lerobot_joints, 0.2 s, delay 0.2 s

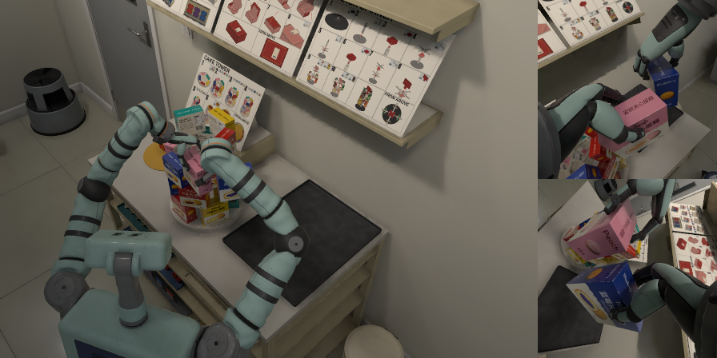R joints 125 50 -48 86 131 -137 70, 492 -100 518, 23 -33 -91, 82 57 0, 41, tips 13 11 105, 18 64 106, 3 65 106. L joints 114 42 -32 70 138 -120 75, 495 26 518, -24 -32 -91, -80 60 0, 41, tips 13 -14 104, 18 -67 106, 4 -67 105. Torso joints 203. Base. Camera -384 -495 1417, 69 23 -69, 32 -95 1
{"right_j1.pos": 124.6, "right_j2.pos": 49.8, "right_j3.pos": -47.8, "right_j4.pos": 85.8, "right_j5.pos": 131.4, "right_j6.pos": -137.4, "right_j7.pos": 70.5, "right_grip.pos": 51, "right_thumb_x.pos": 12.9, "right_thumb_y.pos": 11.2, "right_thumb_z.pos": 104.7, "right_index_x.pos": 17.7, "right_index_y.pos": 64.5, "right_index_z.pos": 105.5, "right_middle_x.pos": 3.2, "right_middle_y.pos": 64.6, "right_middle_z.pos": 105.7, "left_j1.pos": 113.7, "left_j2.pos": 41.9, "left_j3.pos": -31.7, "left_j4.pos": 69.7, "left_j5.pos": 137.9, "left_j6.pos": -119.9, "left_j7.pos": 75.2, "left_grip.pos": 50, "left_thumb_x.pos": 13.3, "left_thumb_y.pos": -13.9, "left_thumb_z.pos": 104.4, "left_index_x.pos": 17.8, "left_index_y.pos": -66.7, "left_index_z.pos": 105.5, "left_middle_x.pos": 3.7, "left_middle_y.pos": -67.4, "left_middle_z.pos": 105.4, "t1.pos": 203.1, "forward.pos": 0.0, "left.pos": 0.0, "turn_left.pos": 0.0}

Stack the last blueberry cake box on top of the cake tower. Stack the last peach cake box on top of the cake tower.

{"right_j1.pos": 124.6, "right_j2.pos": 49.7, "right_j3.pos": -47.8, "right_j4.pos": 85.7, "right_j5.pos": 131.4, "right_j6.pos": -137.5, "right_j7.pos": 70.4, "right_grip.pos": 32, "right_thumb_x.pos": 12.8, "right_thumb_y.pos": 24.2, "right_thumb_z.pos": 102.9, "right_index_x.pos": 17.6, "right_index_y.pos": 56.6, "right_index_z.pos": 104.5, "right_middle_x.pos": 3.2, "right_middle_y.pos": 59.7, "right_middle_z.pos": 104.6, "left_j1.pos": 113.8, "left_j2.pos": 41.8, "left_j3.pos": -31.7, "left_j4.pos": 69.5, "left_j5.pos": 137.8, "left_j6.pos": -119.9, "left_j7.pos": 75.1, "left_grip.pos": 31, "left_thumb_x.pos": 14.3, "left_thumb_y.pos": -29.9, "left_thumb_z.pos": 101.4, "left_index_x.pos": 17.1, "left_index_y.pos": -55.1, "left_index_z.pos": 103.4, "left_middle_x.pos": 3.7, "left_middle_y.pos": -63.2, "left_middle_z.pos": 104.5, "t1.pos": 203.1, "forward.pos": 41.2, "left.pos": 109.5, "turn_left.pos": -5.9}
